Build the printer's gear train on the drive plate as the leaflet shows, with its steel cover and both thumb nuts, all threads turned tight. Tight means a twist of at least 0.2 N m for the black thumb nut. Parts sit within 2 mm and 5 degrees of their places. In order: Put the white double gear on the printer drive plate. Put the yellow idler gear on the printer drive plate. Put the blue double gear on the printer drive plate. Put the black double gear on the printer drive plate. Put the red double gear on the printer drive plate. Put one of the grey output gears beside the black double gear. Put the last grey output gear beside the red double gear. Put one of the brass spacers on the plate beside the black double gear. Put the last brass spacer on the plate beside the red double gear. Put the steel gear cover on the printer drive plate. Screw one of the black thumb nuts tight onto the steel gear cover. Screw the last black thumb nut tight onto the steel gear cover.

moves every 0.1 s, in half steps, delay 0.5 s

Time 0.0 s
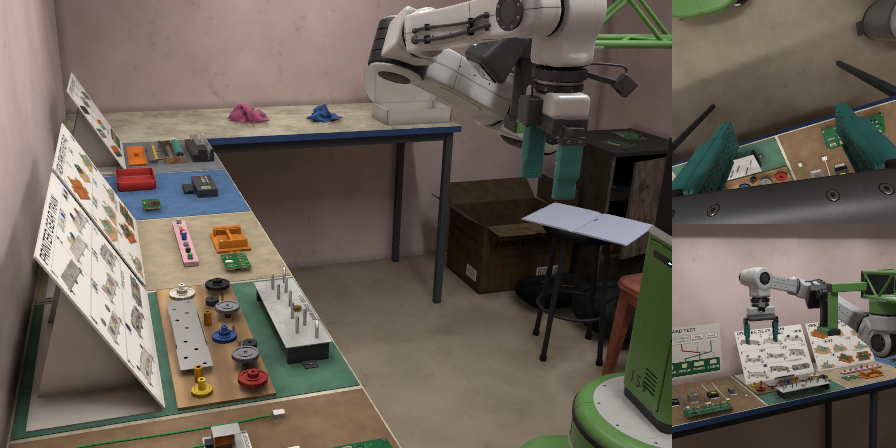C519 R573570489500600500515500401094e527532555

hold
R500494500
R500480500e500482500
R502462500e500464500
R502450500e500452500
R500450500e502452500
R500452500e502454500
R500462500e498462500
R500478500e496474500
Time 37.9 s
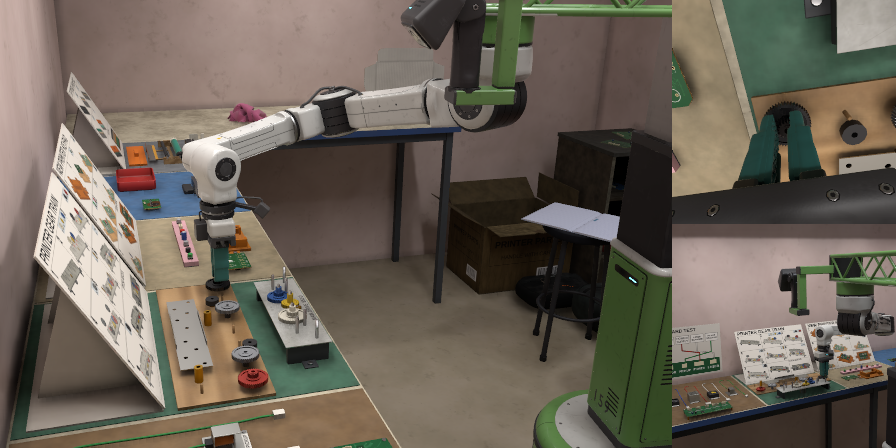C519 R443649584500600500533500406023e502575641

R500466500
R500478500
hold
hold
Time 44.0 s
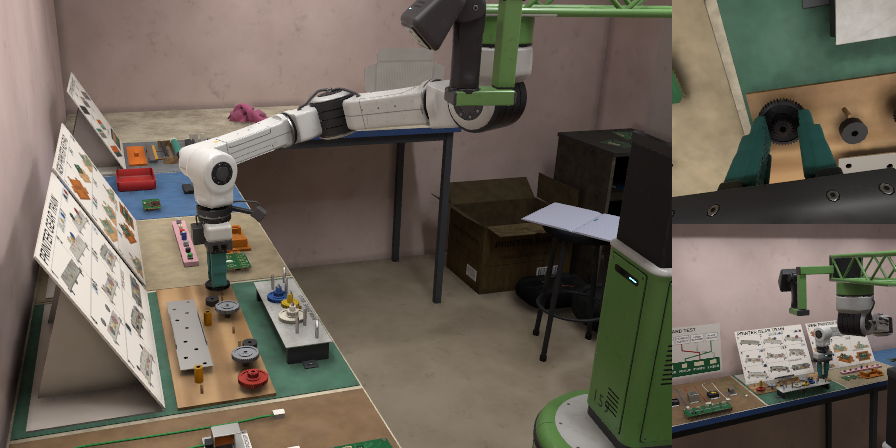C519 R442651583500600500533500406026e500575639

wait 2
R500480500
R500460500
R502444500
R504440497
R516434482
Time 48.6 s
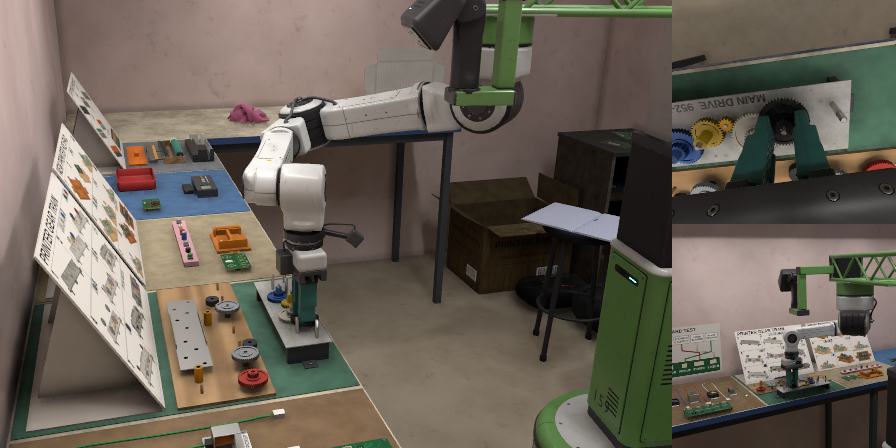C519 R488643532500600500535500406022e485576614

R487462474500506500500
R474474448502510500505
R461486423500512500500e475500422
R455494410500514500500e477506411
R453500406500516500500
R453502406500518500500
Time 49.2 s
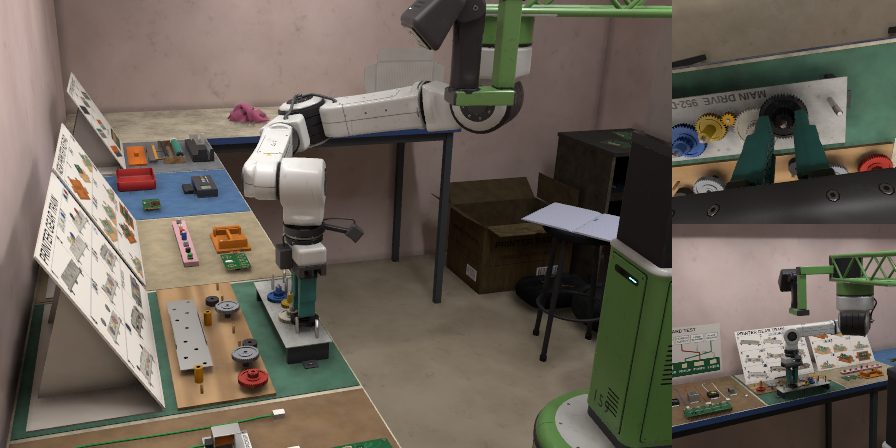C519 R487640532500600499534500406022e485574614

R454510412500516500500
R459520422500514502500
R474530448498510502500
R487536474498506502500
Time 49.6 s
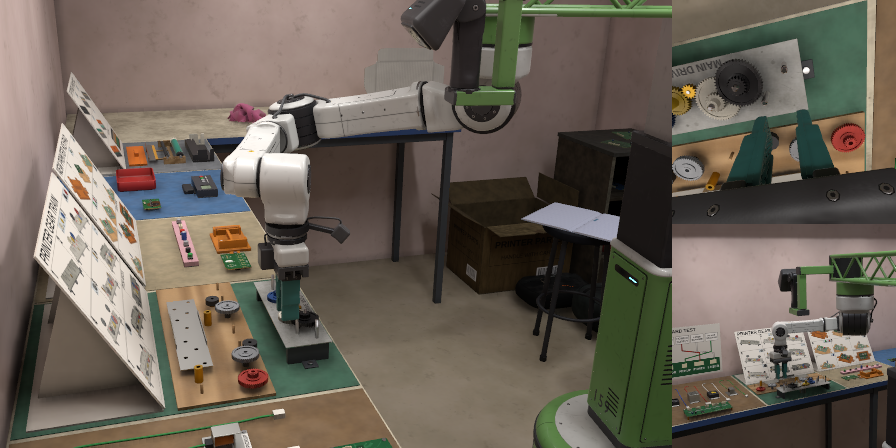C519 R479636515500600500525500403027e479573595

R495526493
hold
hold
hold
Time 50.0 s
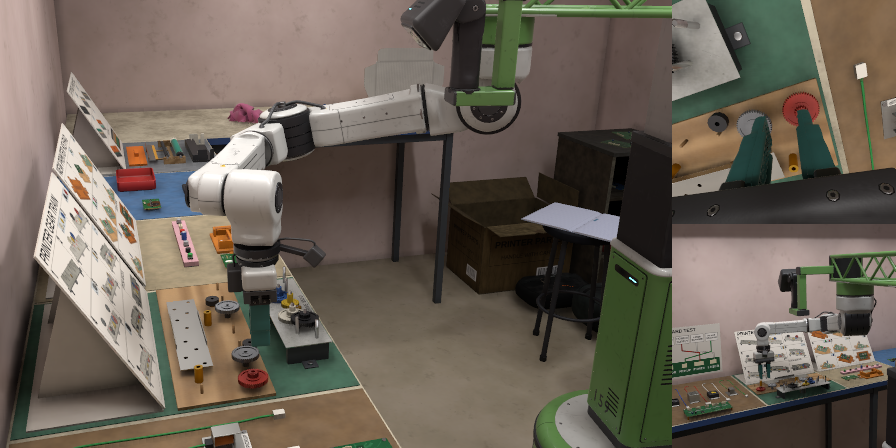C519 R470639497500600501514501401027e478574578

R500516500
R502532500
R502536498
R502528500
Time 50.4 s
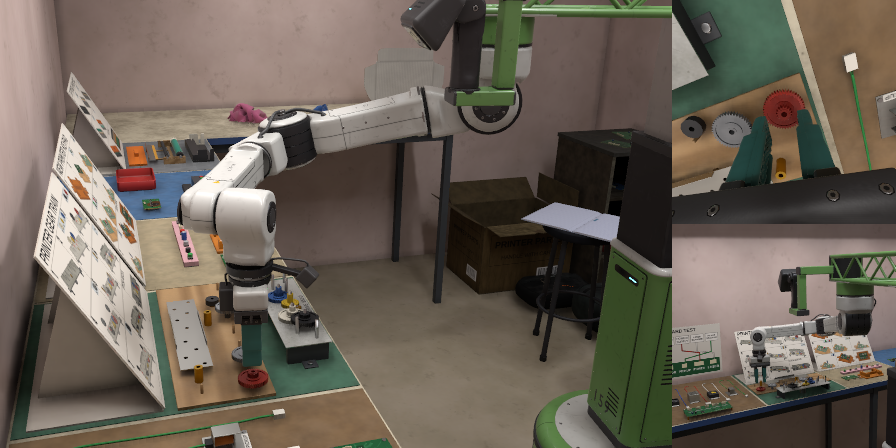C519 R469643496500600500512500401027e478576577

R500516500
hold
hold
R502498500500500500473
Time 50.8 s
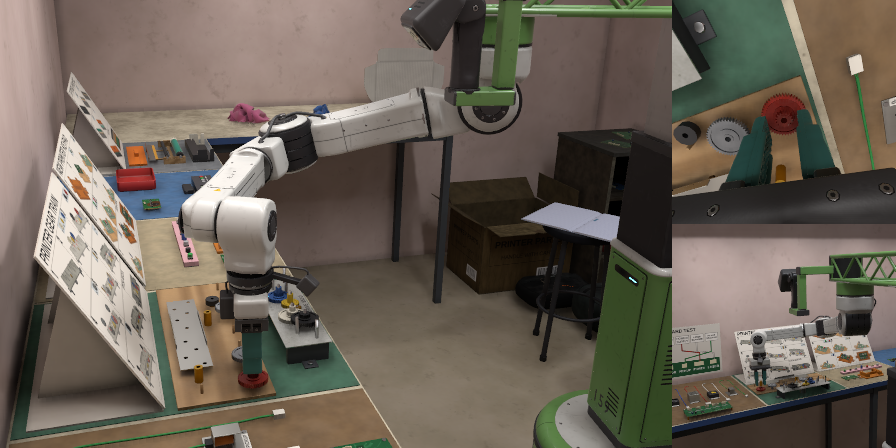C519 R469648495500600500512500401027e479577577

hold
R500500500
hold
hold
hold
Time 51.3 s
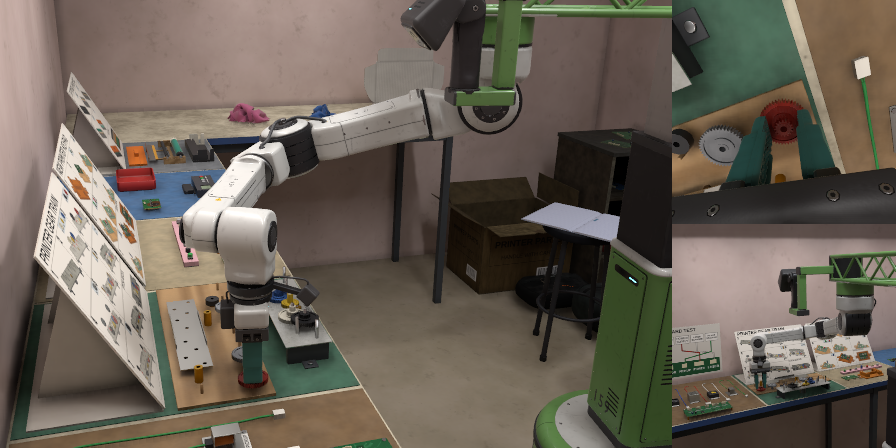C519 R469651495500600500512500401027e479579577

hold
hold
R500482500
R500460500
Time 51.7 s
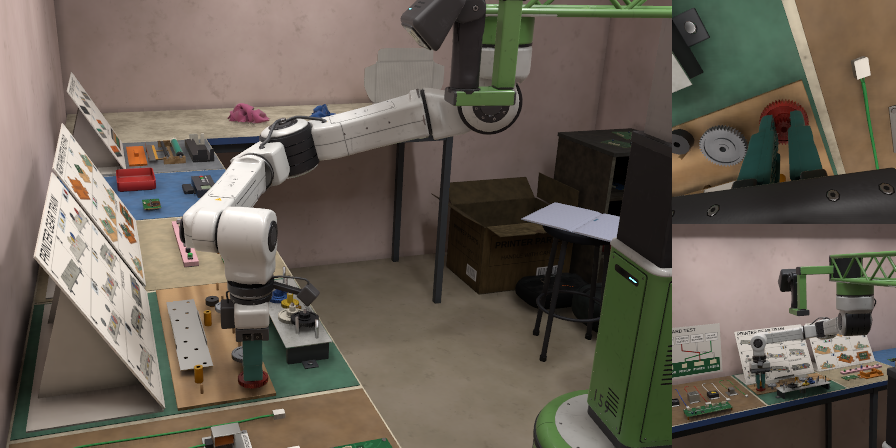C519 R469651495500600500512500401014e479579577

R500442502500502500500e495478509
R501436508
R503434525500504500500
R506438547500506500500
R511460576500508498500
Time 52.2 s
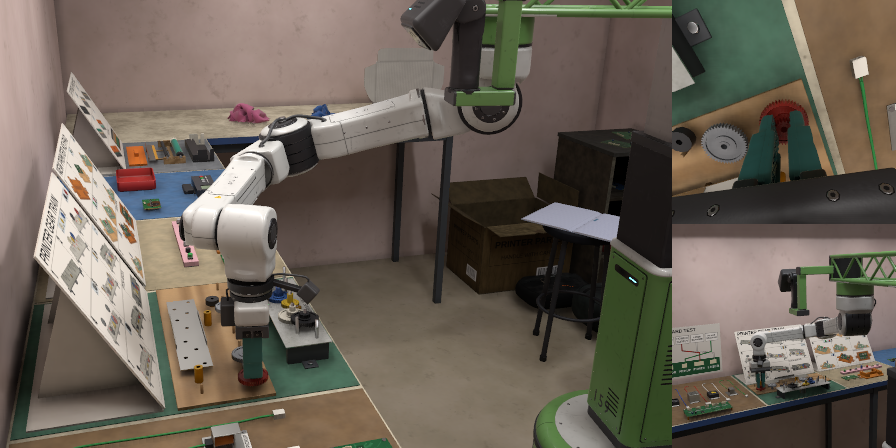C519 R469648495500600500512500401014e479579577

R512484598502508498500
R515496609502510500500
R515498611500510500500e525504606
R515500611500508498500e533508607
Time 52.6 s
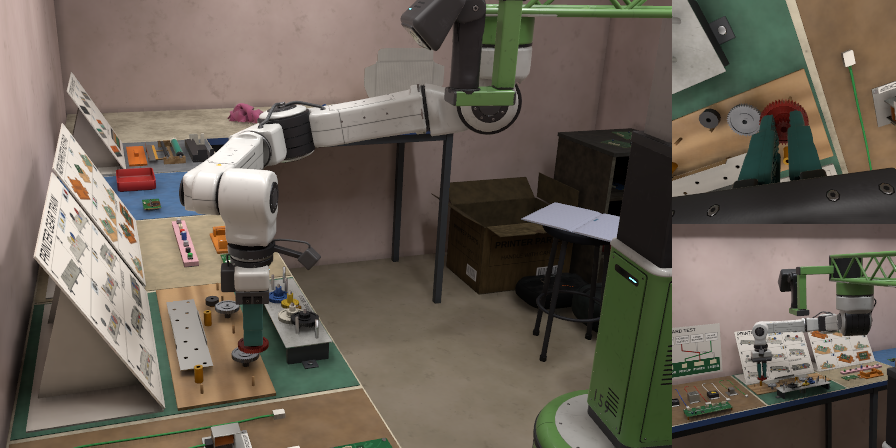C519 R470634501499600499509499400014e478571583

R514502613500508498500e541506608
R514500613502508500500e547502607
R515500611502508500500e552498599
R515500609500508498500
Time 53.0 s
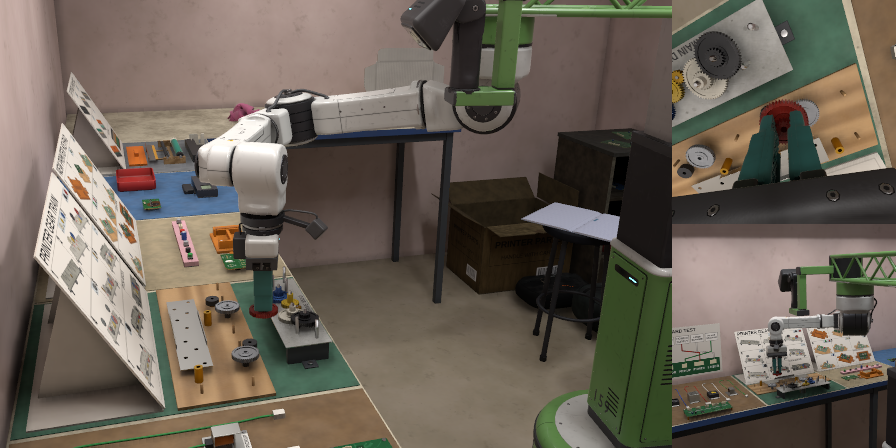C519 R472631522499600500503500400014e481570605

R513502604500508498500
R512508586500508500500
R509514560
R504516531
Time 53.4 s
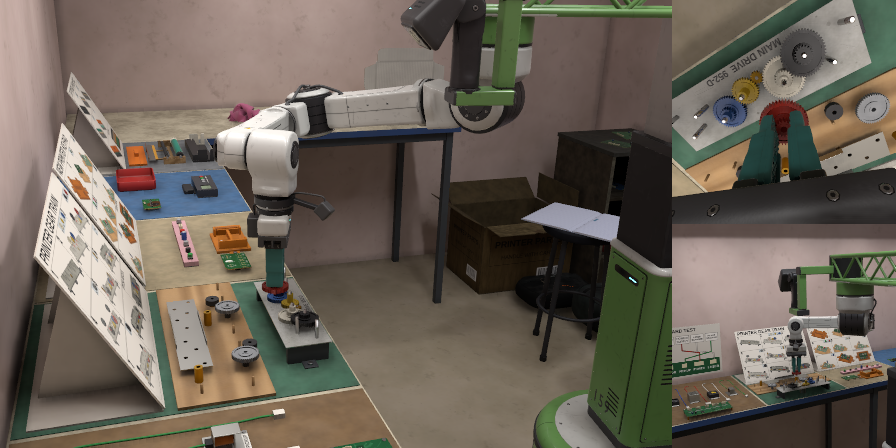C519 R475631546499600500497500400014e491571627

R501516510
R500514502
R500512500
R500508500
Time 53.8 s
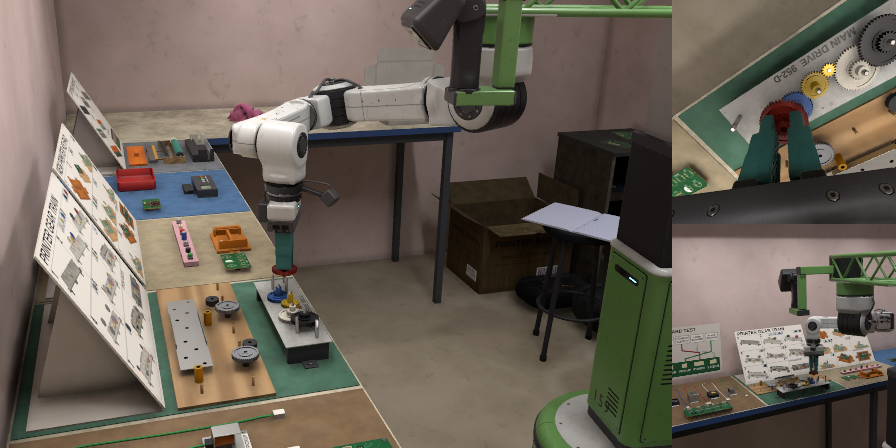C519 R478633564499600499492499400014e503571643

hold
hold
hold
R500512500
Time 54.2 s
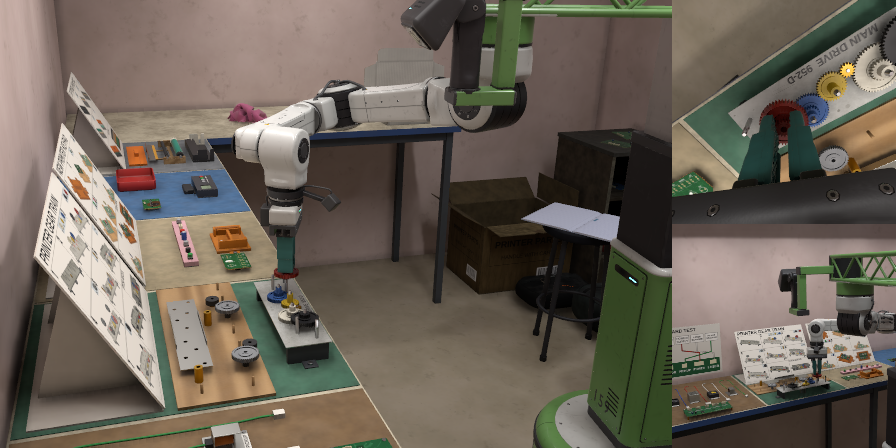C519 R478636565500600500492500400014e504572644

R500524500
R500530500
R500528500500500500510
R502518500500500500507e503518494
hold
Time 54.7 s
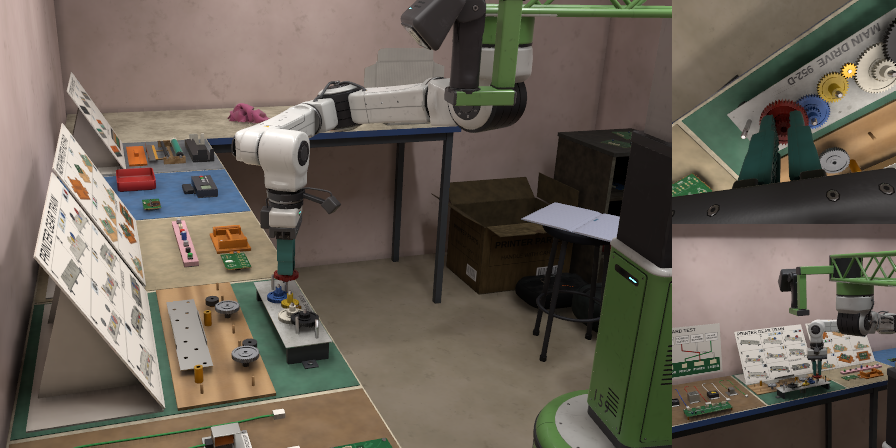C519 R478637565500600500492500400014e504573644

R500502500500500500500
hold
hold
hold
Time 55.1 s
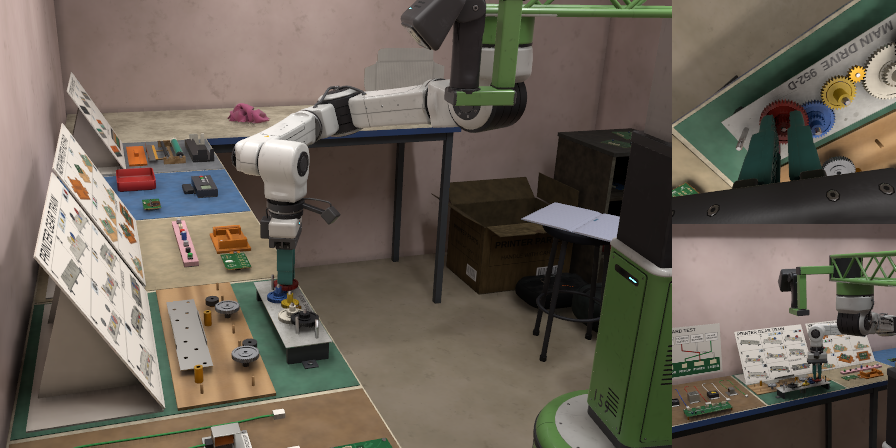C519 R478643565500600500492500400014e504576643

hold
R500480500
R499462494
R492462467500494500500
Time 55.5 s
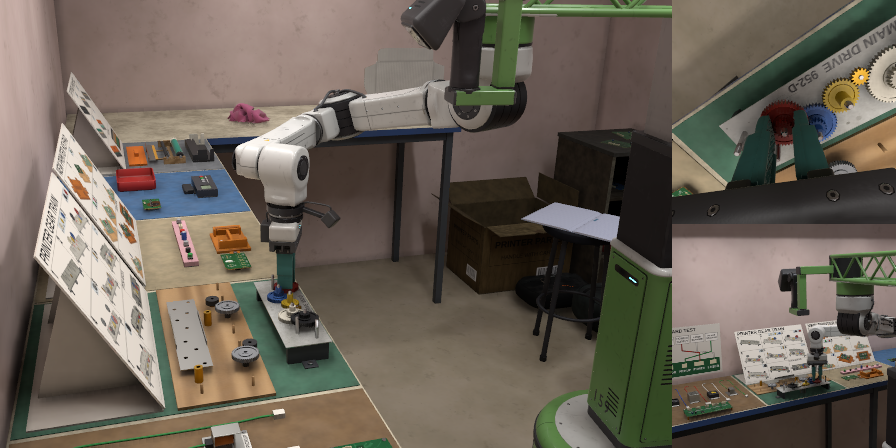C519 R478643565500600500492500400021e505577643

R484476434500488500533
R479488407500484500500
R476496396500482500500
R473498392500480500500e440508398
R473500392500480500500
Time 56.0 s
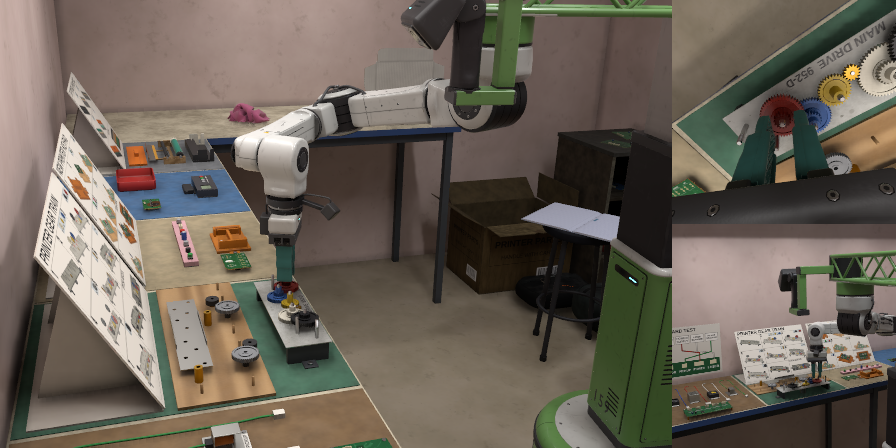C519 R477638563500600500493500400021e502573641

R473500390500480500500
R473500390500480502500
R476508398500482502500
R479518411498484502500
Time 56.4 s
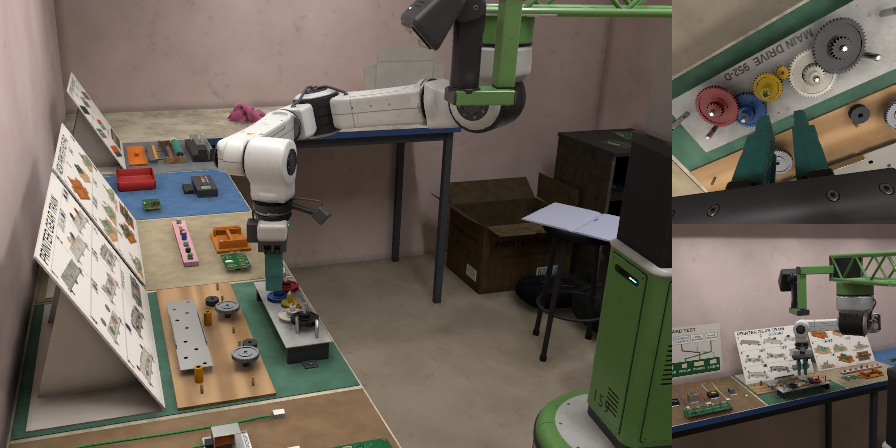C519 R473636545500600500504500400023e492572628

R485530440498488500500
R493536471
R497526492500498502500
R498510498500498502500
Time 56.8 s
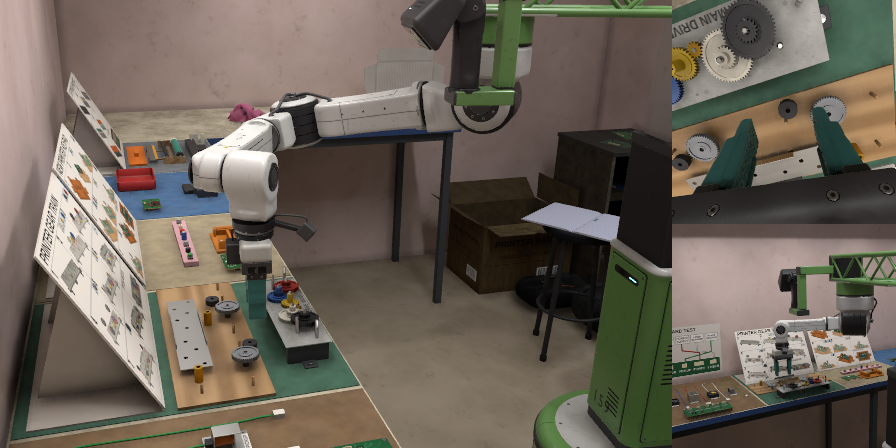C519 R467637519500600501520501402054e480573600

hold
hold
R500514502
R500530500
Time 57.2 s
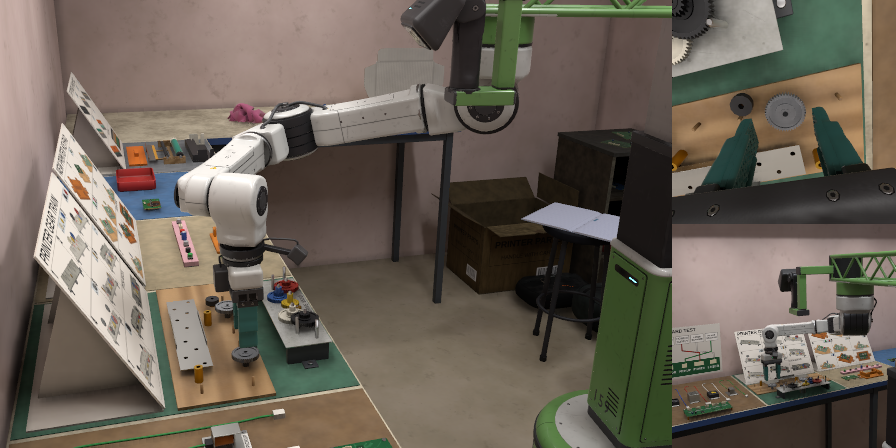C519 R465643511500600500526500403054e479575591

R502536500
R502528500
R500516500
hold
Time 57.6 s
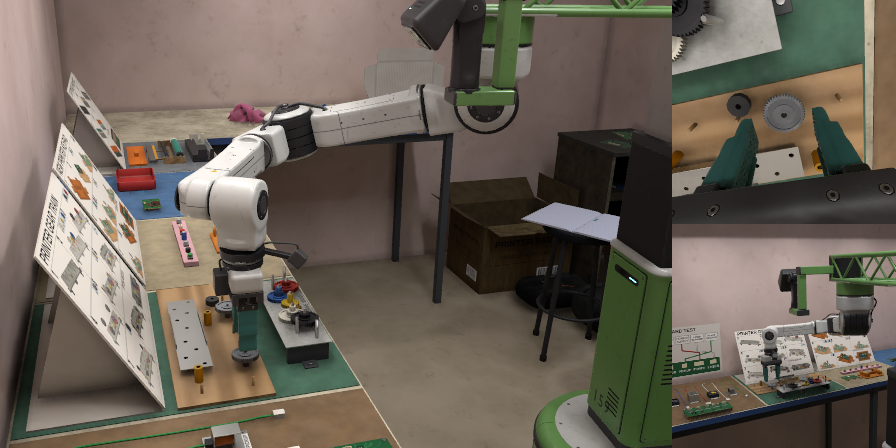C519 R464644510500600500526500404054e479575591

hold
R500498502500500500460
R500500502500500500460
R500500500500500500460e502508500
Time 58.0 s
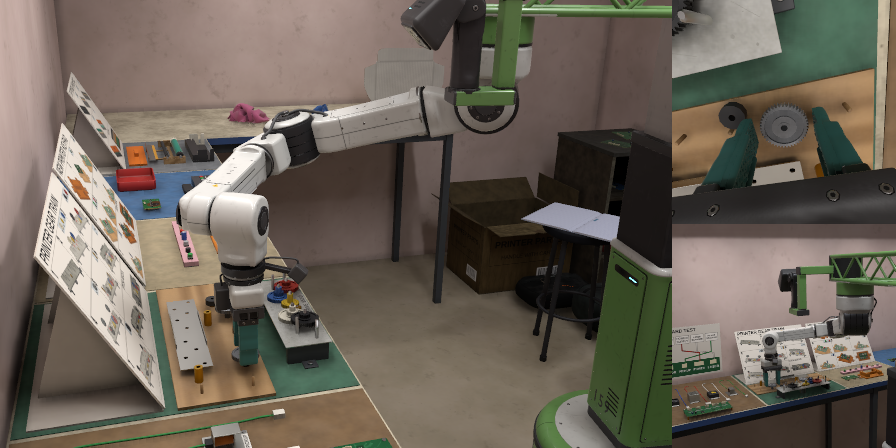C519 R465650511500600500526500404054e480579591

hold
hold
R500498500500500500460
R500498500500500500490
R502500500500500500490
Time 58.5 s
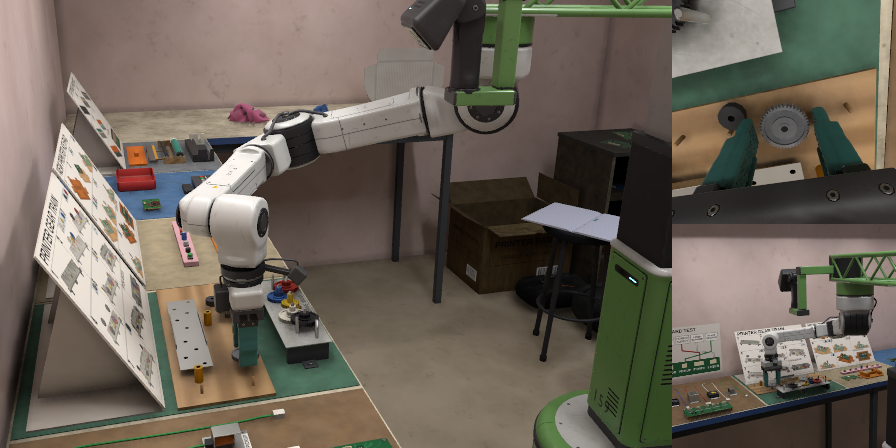C519 R464651511500600500526500404054e480580591

R502500500500500500490
hold
hold
hold
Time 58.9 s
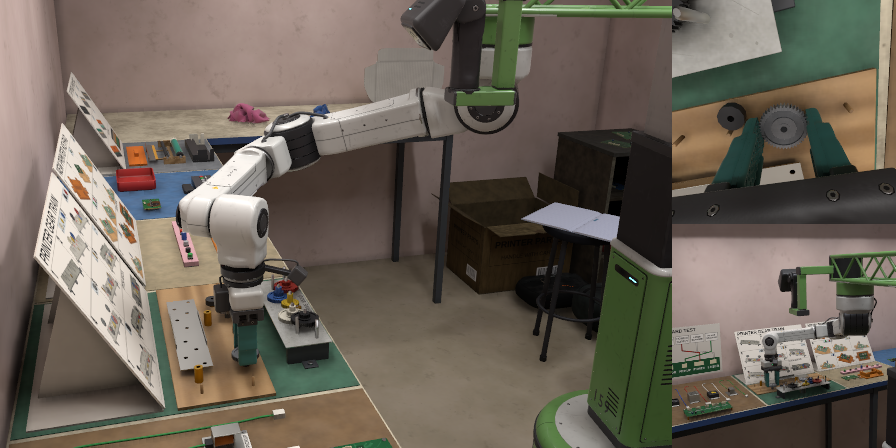C519 R464651510500600500526500404042e480580591

hold
R500480500
R500458500
R502440502500494500500
R507434505500488500500
R524434517500482500500
R544442532500476500500
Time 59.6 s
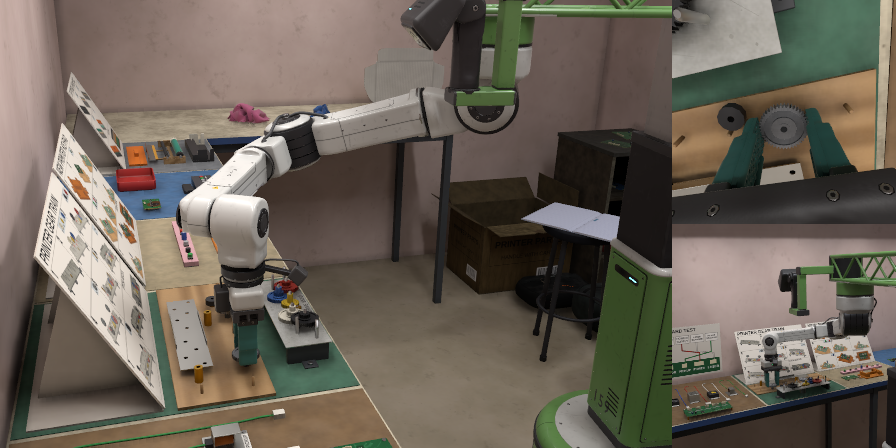C519 R465650511500600500526500404042e480579591

R565462546500472500500
R580488556500470498500e513498556
R572506551500476498500e516514550
R554514537500484498500
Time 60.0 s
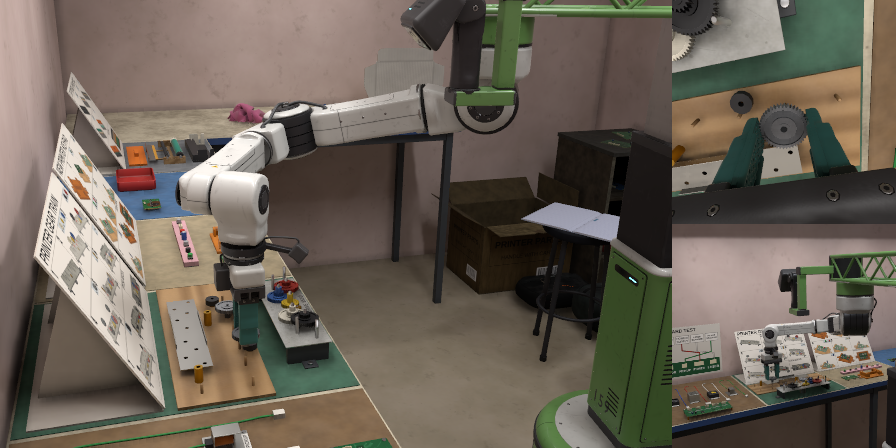C519 R466638511500600500532500405042e479572594

R530518520
R511516507
R502514500
R500512500
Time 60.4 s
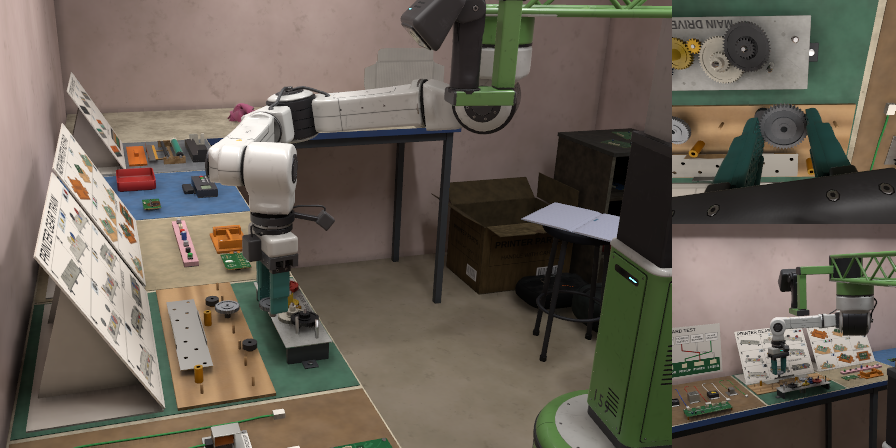C519 R480632521499600499550500414042e481570605

R500508500
hold
hold
hold
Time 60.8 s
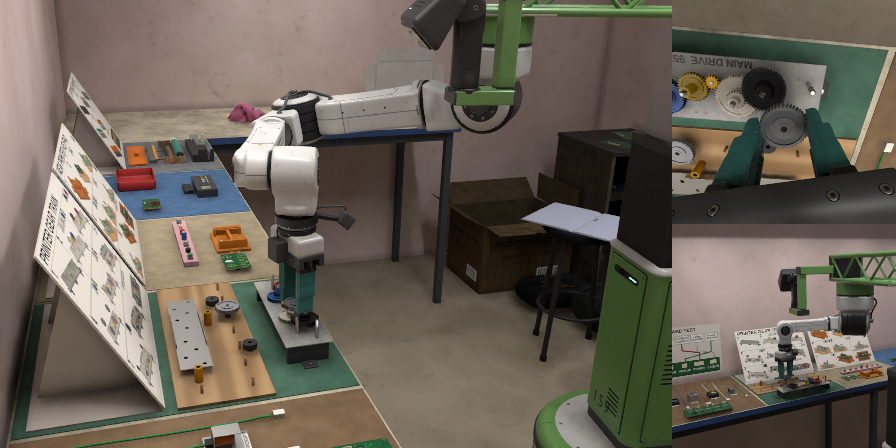C519 R485635525500600500554500416042e482572608

R500512500
R500524500
R500532500
R500530500500498500510
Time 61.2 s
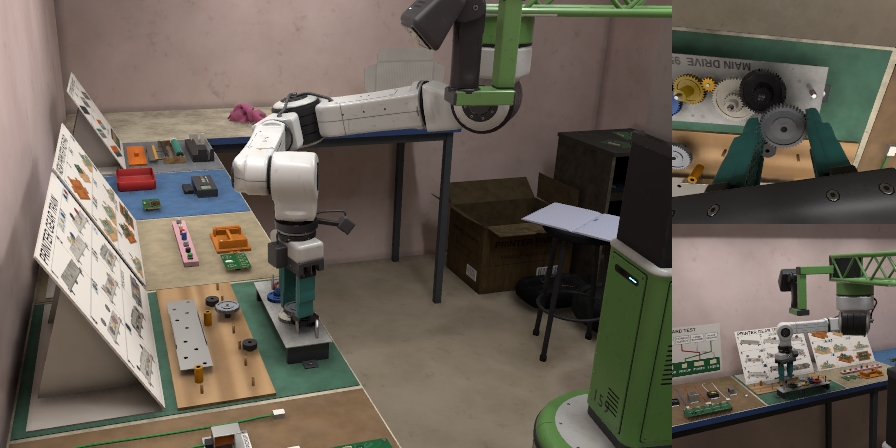C519 R485637525500600500554500416042e482573607

R500518500500498500508
hold
R500502500
hold
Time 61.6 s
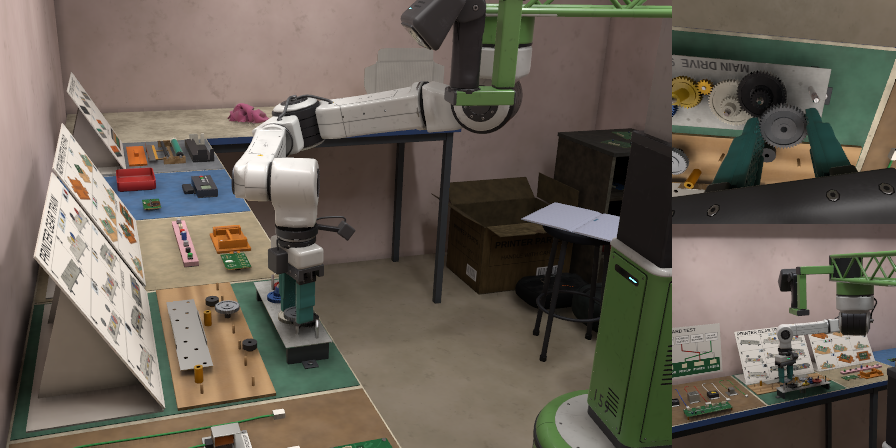C519 R485640525500600500554500416042e482574607

hold
hold
hold
R500478500
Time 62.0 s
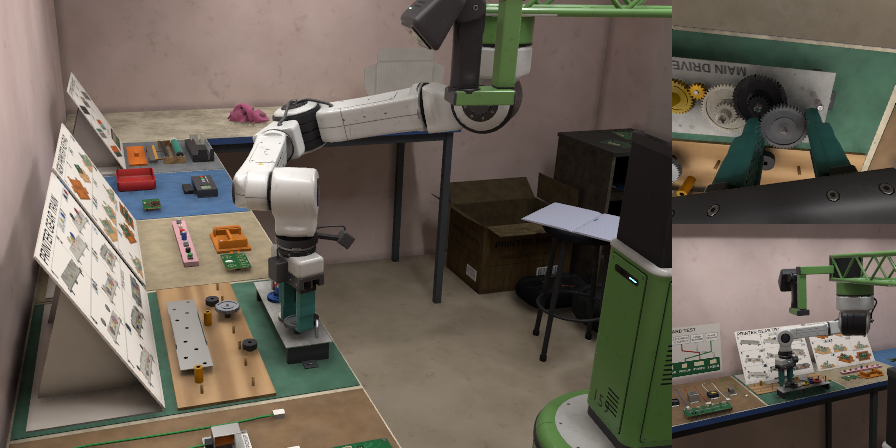C519 R485643525500600500555500417046e483576607

R496462503500502500500
R475462523500506500500
R450476544500512500504
R428488560500514500500e520494555
R419496569500516500500
R417500572500518500500
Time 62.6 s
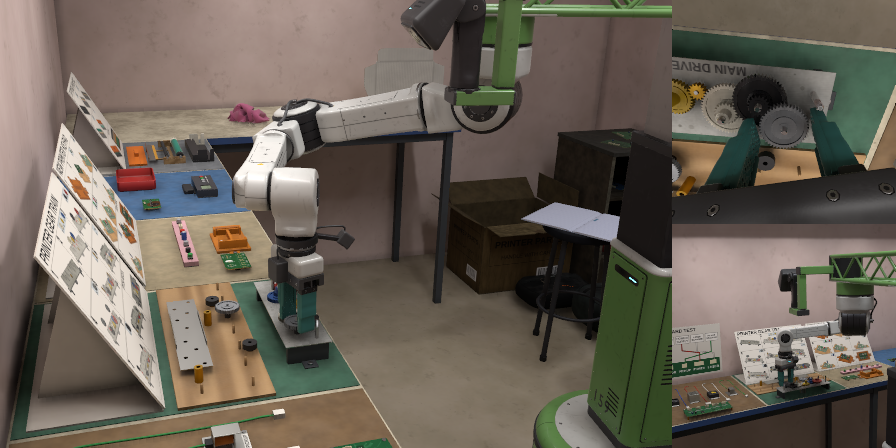C519 R485641525500600500555500416050e482574608

R417500572502518500500
R421508569502516500500
R430518562500514500500
R453530541500510502500
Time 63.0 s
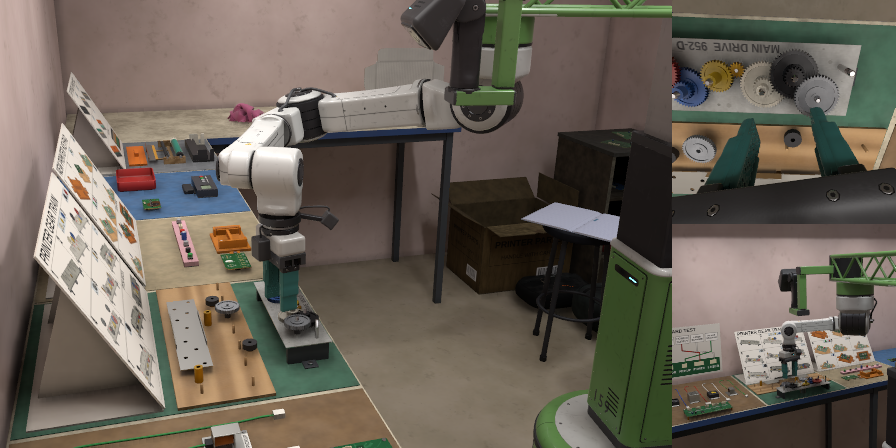C519 R475636533500600500549500413051e485572615

R477536519500506502500
R493526507
hold
hold
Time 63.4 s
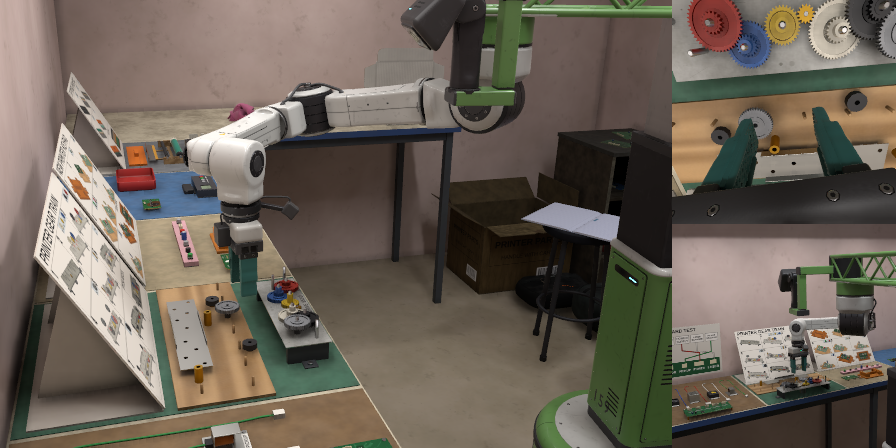C519 R458637548500600500538500407054e489570624

hold
R500514498
R500530498
R500536500
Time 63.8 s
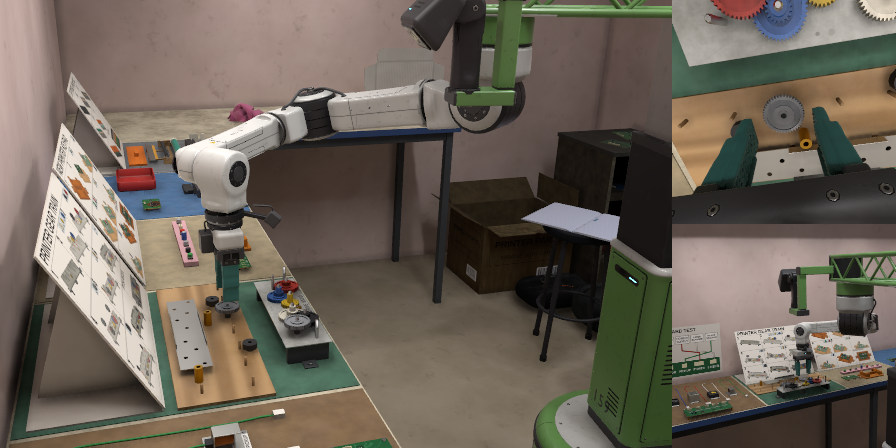C519 R451643554500600500533500406054e490573626

R500528500e504522497
R500516500
hold
hold
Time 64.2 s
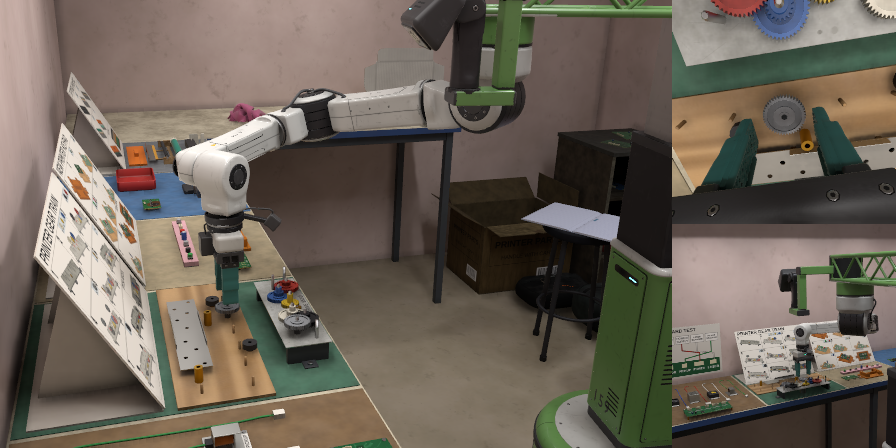C519 R451645553500600500533500406054e490574626

R500498500500500500460
R500498500500500500460
R500500500500500500460
R500500500500500500460
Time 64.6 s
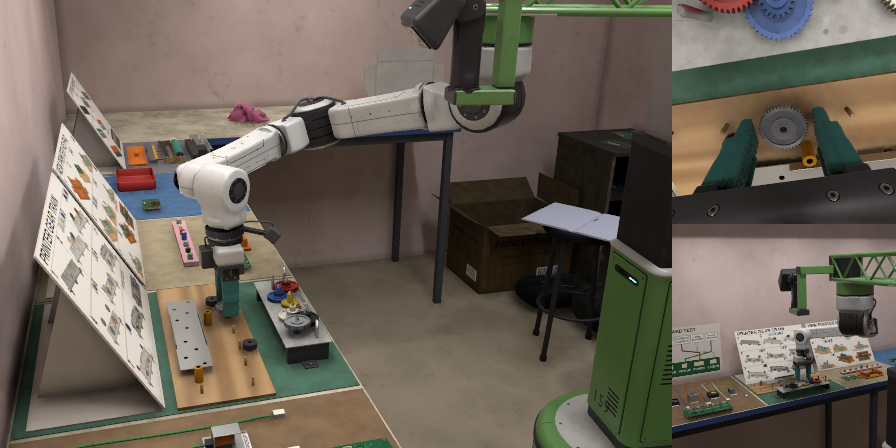C519 R451651553500600500533500406054e491578625

R500500500500500500460
R500500500500500500490
R500500500500500500490
R500500500500500500490
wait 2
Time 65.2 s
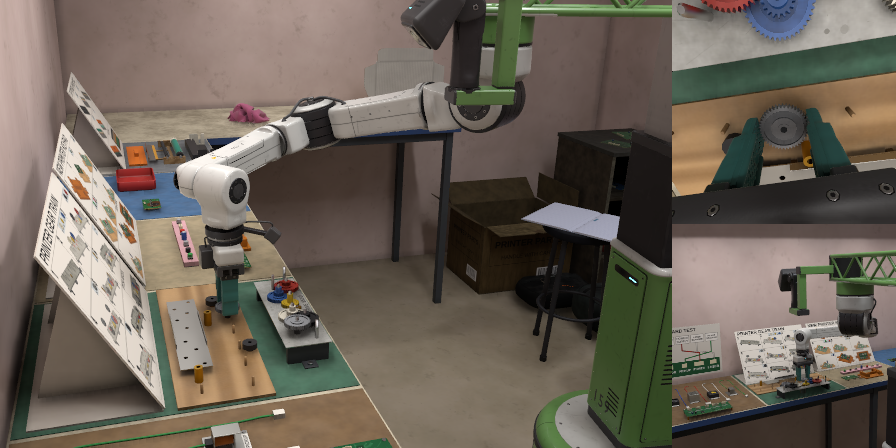C519 R451651553500600500533500406042e491578625

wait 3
R500480500
R500458500
R504440502500506500500
R509434505500512500500
R524434517500516500500
R543442531500520498500
R564464550500526498500e541490561
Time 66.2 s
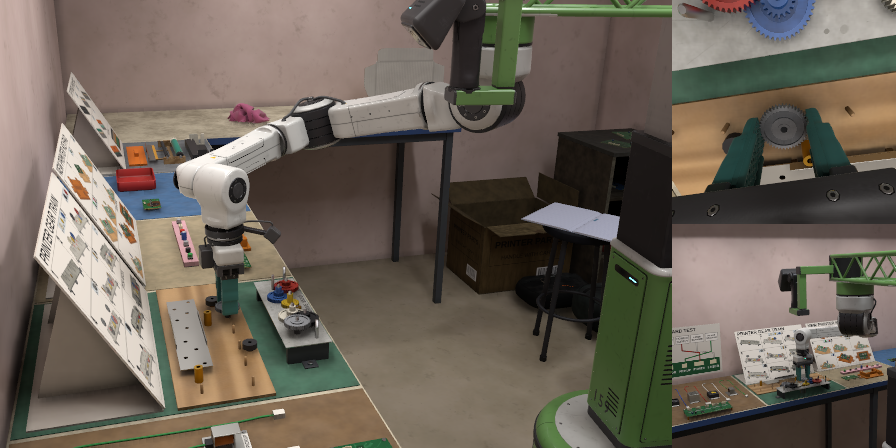C519 R451648553500600500533500406042e491575625

R579486560500526500500e556506571
R572506553500520500500e553512561
R554514539500514498500
R528518522500508498500
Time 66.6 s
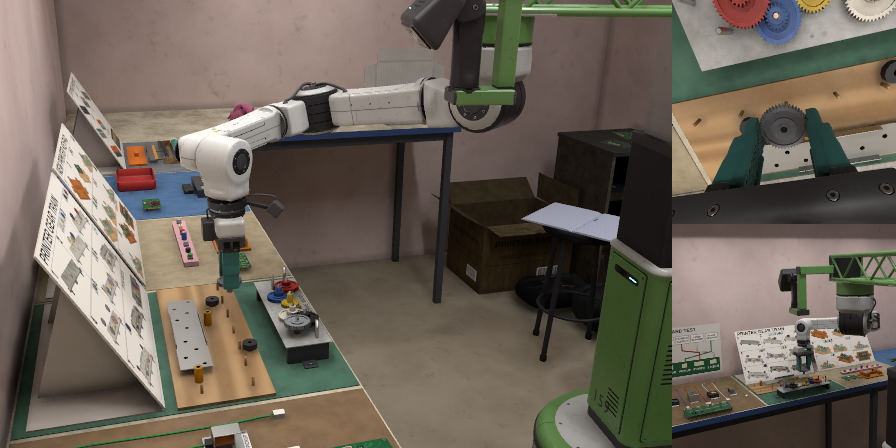C519 R455635556499600500524500403042e493568631

R511516507
R502514500
R500512498
R500508500
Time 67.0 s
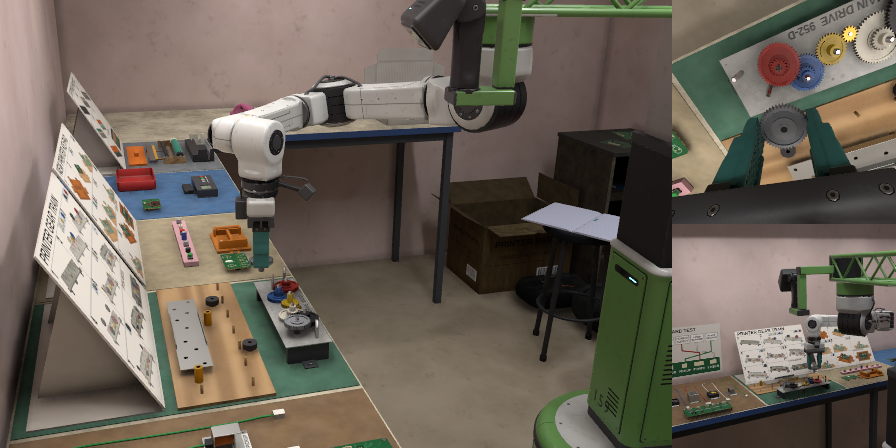C519 R469633567499600500508500400042e503570644

hold
hold
hold
R500512500
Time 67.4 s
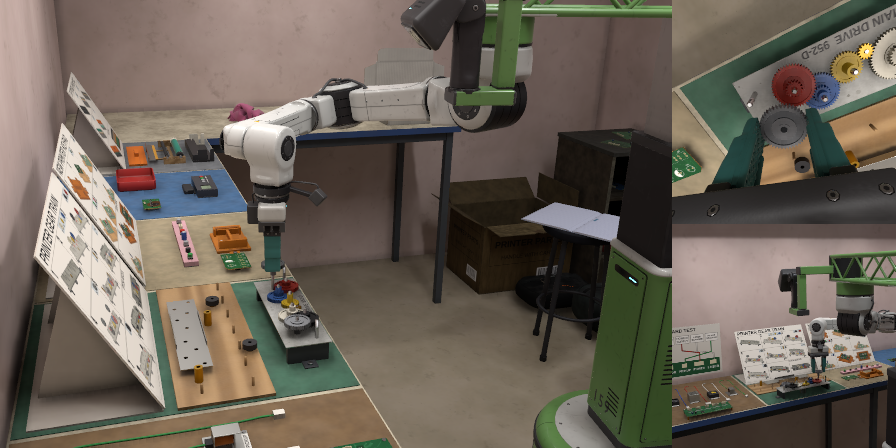C519 R471636569500600500505500400042e504571644

R500524500
R500532500
R500528500500500500510
R500518500500500500508
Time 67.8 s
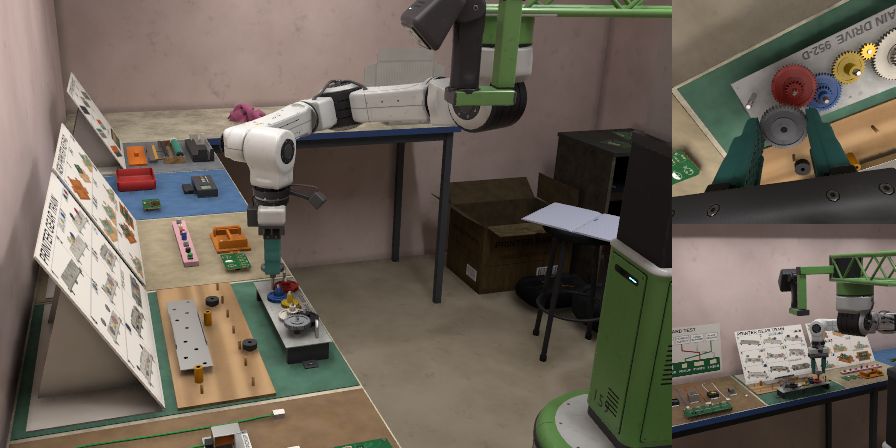C519 R471637569500600500505500400042e504572644

hold
hold
hold
hold
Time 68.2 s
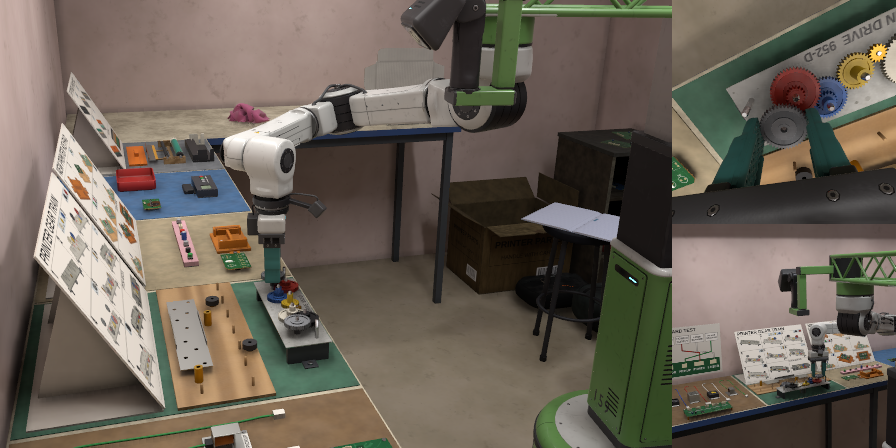C519 R471642569500600500505500400042e505575644

hold
hold
R500482500
R499466496
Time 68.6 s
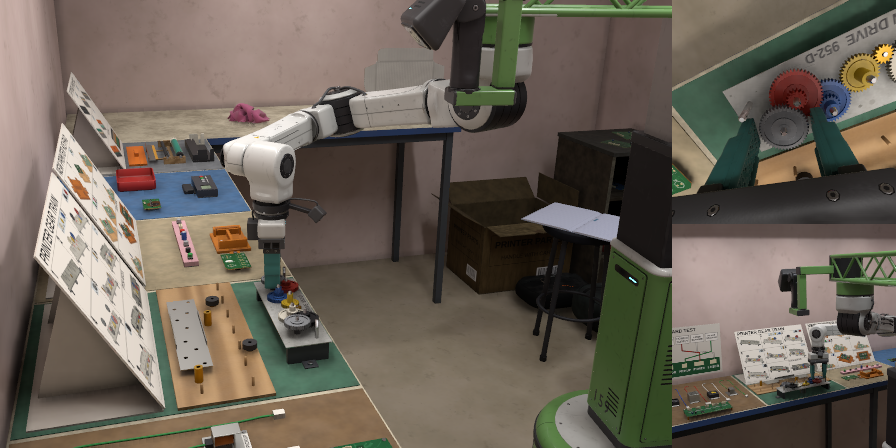C519 R471643569500600500505500400050e505575644

R491464471500502500500
R483474443500506500475
R474486420502508500500e444504433
R469494406500510500500
R466500399500510500500
R466500399500510502500
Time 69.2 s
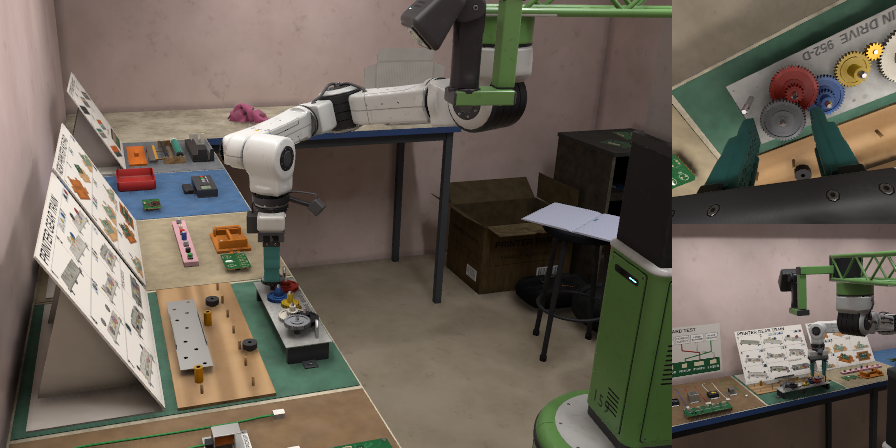C519 R470638566500600500505500400050e503572642

R466498399500510502500
R466498399500510500500
R466500399498510500500
R466500397498510502500
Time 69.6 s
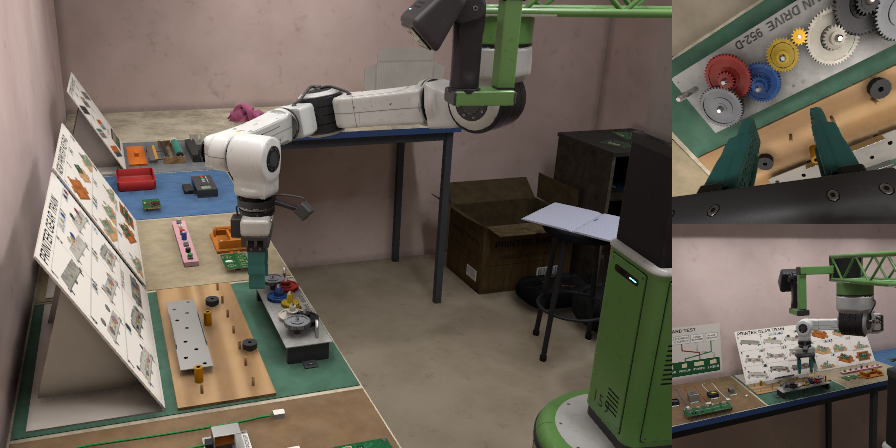C519 R465636550500600500499500400046e493573631

R466500399500508502500e478502397
R468500401500508502500e485504395
R469508408500510502500
R472518418500508502500
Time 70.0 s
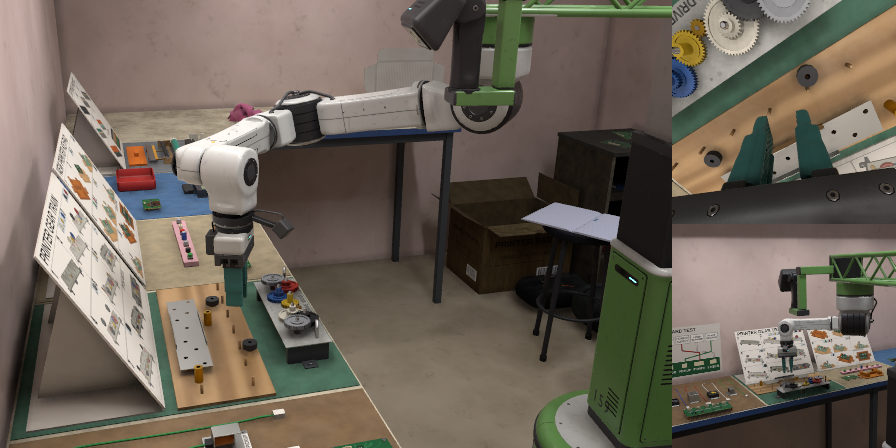C519 R458636529501600501492501400025e483573610

R481530445498506502500
R491534475
R495524493
hold
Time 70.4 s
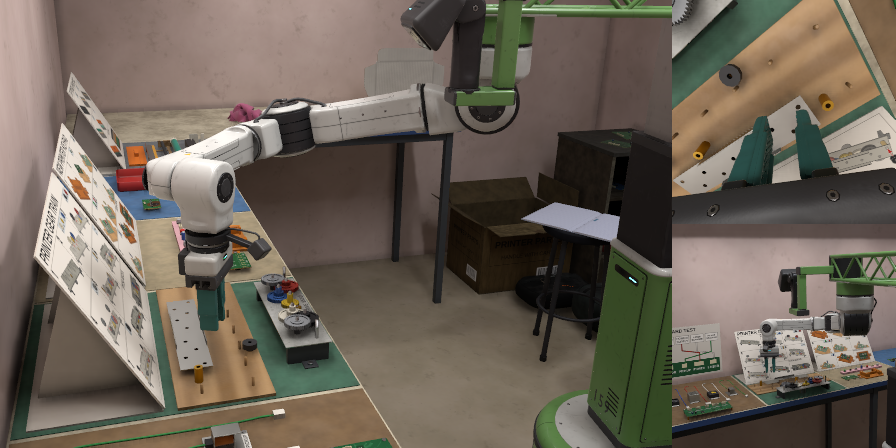C519 R450637506500600501484501401025e478573583

R500500500500500500500
hold
hold
R500516500
